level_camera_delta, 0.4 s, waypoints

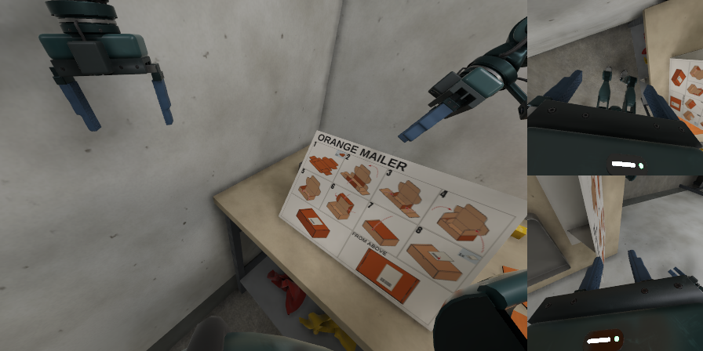R 301 161 358, -64 76 -5, -46 -43 -78, 46. L -234 116 322, 0 100 0, 97 0 24, 110. Base. Camera 1334, 0 60 80, 100 0 0

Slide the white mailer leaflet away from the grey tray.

R532516512490527503500 L500500500 B500500500
